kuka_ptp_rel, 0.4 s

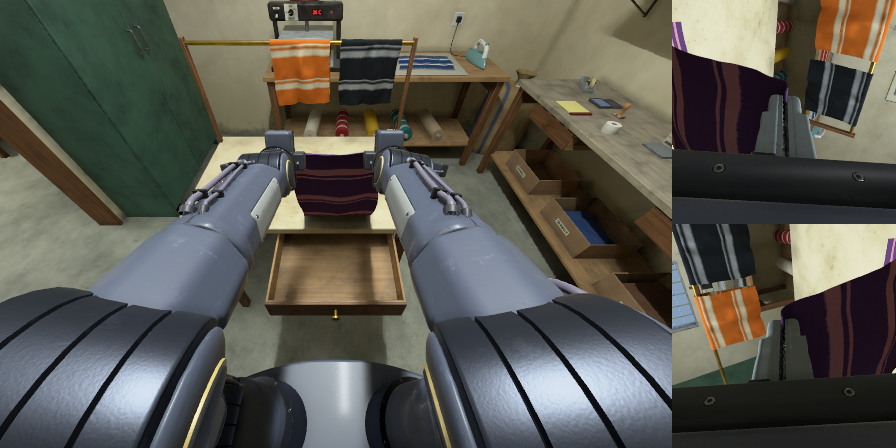R joints -92 39 -86 110 30 7 -100, 547 -100 1169, 90 0 -44, -44 1 -90, 2. L joints -92 37 -86 111 21 6 -93, 547 106 1168, 90 0 -44, 44 0 90, 2. Torso joints 499. Base. Head 0 50. Camera 47 0 1509, 64 0 -77, 0 -100 0

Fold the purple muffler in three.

R: PTP_REL {A1 9.74, A2 -0.15, A3 9.04, A4 -2.60, A5 -0.20, A6 -2.73, A7 -0.30}
R: GRIP(0.0)
L: PTP_REL {A1 10.10, A2 0.17, A3 9.08, A4 -2.82, A5 -0.19, A6 -2.20, A7 -0.18}
L: GRIP(0.0)
